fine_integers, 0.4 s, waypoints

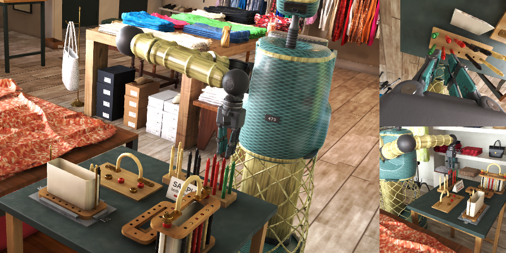R 618 -70 176, 0 0 -100, -20 -98 0, 20. Base. Camera 2037 277 801, -88 -30 -36, -36 93 10
61847,-6957,17650,-31227,3191,-49,2027,0,0,0

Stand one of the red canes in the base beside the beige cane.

61855,-7035,14467,-31223,3188,-39,2026,2,1,-1
